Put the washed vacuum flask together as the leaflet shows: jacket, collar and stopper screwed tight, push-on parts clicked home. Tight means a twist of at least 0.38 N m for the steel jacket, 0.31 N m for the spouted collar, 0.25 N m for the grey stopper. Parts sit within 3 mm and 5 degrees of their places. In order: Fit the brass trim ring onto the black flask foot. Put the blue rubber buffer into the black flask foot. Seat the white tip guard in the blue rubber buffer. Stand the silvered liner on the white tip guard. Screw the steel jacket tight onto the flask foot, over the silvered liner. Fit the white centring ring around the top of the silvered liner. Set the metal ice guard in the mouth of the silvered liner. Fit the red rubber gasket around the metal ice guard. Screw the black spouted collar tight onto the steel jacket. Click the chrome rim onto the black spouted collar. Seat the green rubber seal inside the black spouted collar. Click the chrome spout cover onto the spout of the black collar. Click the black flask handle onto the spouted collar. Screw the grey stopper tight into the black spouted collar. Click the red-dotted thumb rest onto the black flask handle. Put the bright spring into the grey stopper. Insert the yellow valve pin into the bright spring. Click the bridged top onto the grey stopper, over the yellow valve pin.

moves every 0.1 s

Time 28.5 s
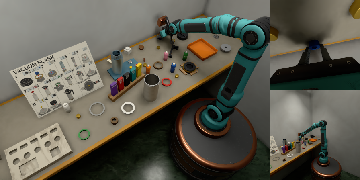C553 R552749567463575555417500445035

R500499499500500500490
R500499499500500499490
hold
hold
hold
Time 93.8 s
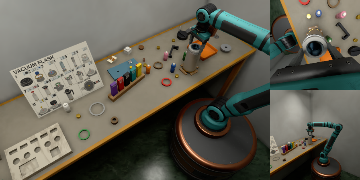C553 R596707485500600500444500583078

hold
R501501499500500500513
hold
hold
hold
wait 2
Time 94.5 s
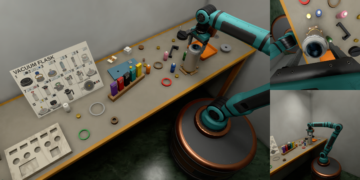C553 R596708485500600500444500583091

R500495499
R501490500
R504482505500498500500
R509478511500495500500
R517480522500490500500
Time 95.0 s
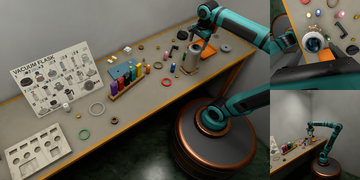C553 R598702488500600500441500581091

R526488531500486500500
R533502540500482500500
R537513545500480500460
R539521549501479500460
R540523550501478499460
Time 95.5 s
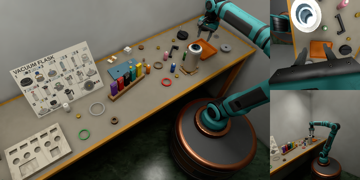C553 R612705506499600499421500561047

R541524550501478499474
R541524549501478499500
R541524549501478499500
R541523549501478499500
R541523549501478499500
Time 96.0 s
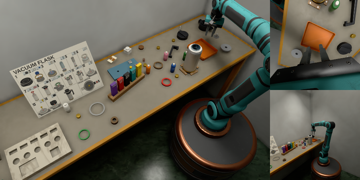C553 R630716528499600499405500531029

R541523549501478500500
R540523549501478500500
R540523549501478499500
R540523549501478499500
R540524549501478499500
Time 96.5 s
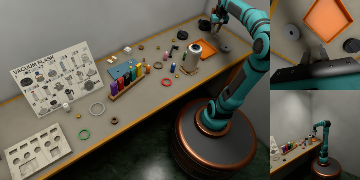C553 R648726550499600499400499497029

R540524548501479500500
R538523547501479500500
R533521540501482499500
R526519532501485499500
R517516520501491499500
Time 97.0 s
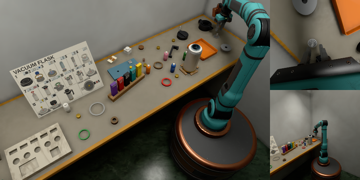C553 R663736569500600500405499470029

R508511510
R503505503500498500500
hold
hold
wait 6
R499499498
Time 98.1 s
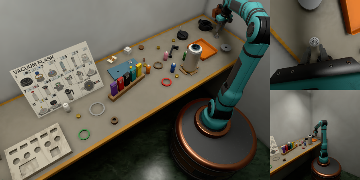C553 R664738570500600499406499467029

hold
hold
hold
R500504499
R501510500
R501517500
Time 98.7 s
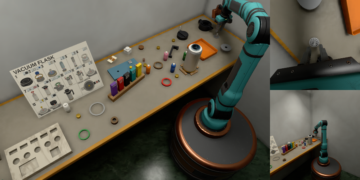C553 R664740570500600499406499467029

R501521500
R500520499
R500516499
R500509499
hold
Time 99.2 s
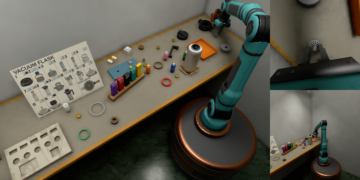C553 R664748571500600499406499467029

hold
hold
R499499498501500499479
hold
hold
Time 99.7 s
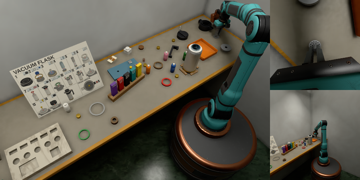C553 R664749570500600500406500467012

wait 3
R500495499
R499490498
R495481493
R489474486500499500500
R481466476500498500500
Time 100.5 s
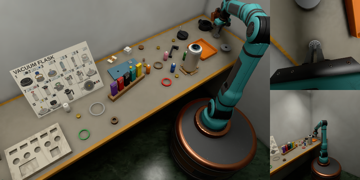C553 R663744569500600500406500467012

R475461469500497500500
R471457464500497501500
R470456462499497501500
R470456461499497501500
R470456461499497500500
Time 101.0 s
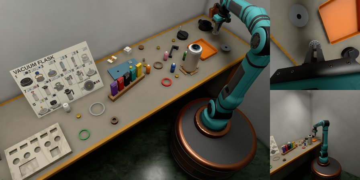C553 R651726554500600500407500463012

R469457460500497500500
R468458460500496500500
R468460458
R467462458499496501500
R466465456499496501500
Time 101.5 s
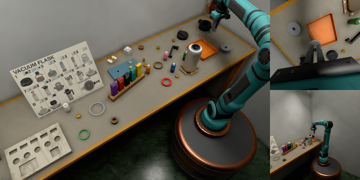C553 R637708536501600500409501458012

R464469455499496501500
R463474453500496500500
R462478451500496500500
R461483450500496501500
R460486450499496501500
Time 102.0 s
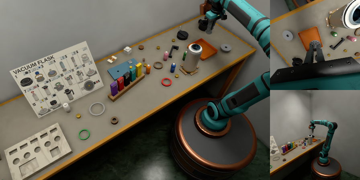C553 R620697515501600501412501452012

R460490449499496501500
R460493449499495501500
R461495449499495501500
R462496451499496501500
R468500459500497501500
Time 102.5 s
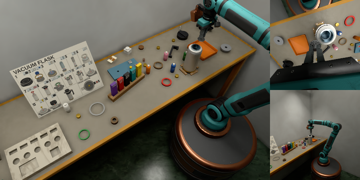C553 R603694493501600500416501446012

R475504468500497501500
R485508481
R492509490
hold
hold
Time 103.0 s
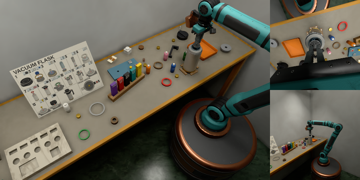C553 R596697485500600500417500444012

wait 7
R501500500
hold
hold
hold
hold
R500501500
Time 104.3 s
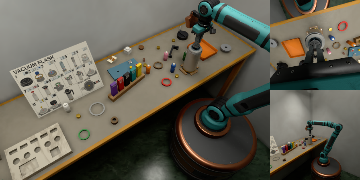C553 R596697485500600500417500444012

R500503501
R500505500
R501506500
R501506499
R501506499
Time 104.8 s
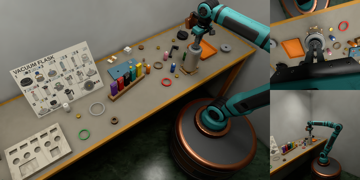C553 R596700485500600500417500444012

R500506499
R500506499
R500506500
R500506500
R500506500
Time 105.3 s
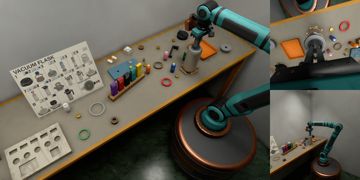C553 R596703485500600500417500444012

R500506499
R501506499
R501506499
hold
R500501500500500500510
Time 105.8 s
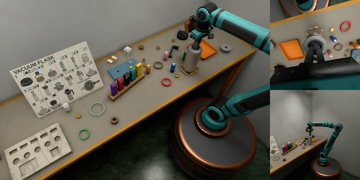C553 R596705485500600500417500444012

R500499500500500500508
hold
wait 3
R500496499
R499492498
R494486494
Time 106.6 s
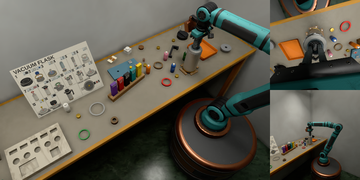C553 R596704485500600500417500444020

R487482489
R475481480
R465483473
R457488466
R454495463499500500540
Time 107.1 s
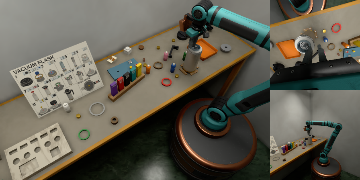C553 R585697476501600501417501444020

R452503462499500501540
R452511463499500501540
R453518463499500501526
R456525464
R462533469
